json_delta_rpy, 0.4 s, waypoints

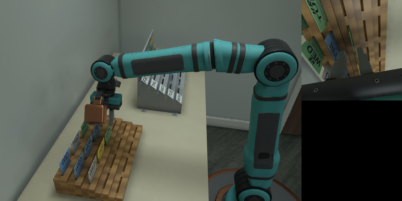R 692 -26 150, 0 13 -99, -100 6 0, 24. Base. Camera 473 739 812, 5 -82 -58, -99 -9 4

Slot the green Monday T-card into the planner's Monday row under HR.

{"arm": {"position": {"x": 0.4, "y": -0.1, "z": -37.2}, "rotation": {"roll": 0.2, "pitch": -0.1, "yaw": 0.0}}, "base": {"forward": 0.0, "left": 0.2, "turn_left": 0.0}}
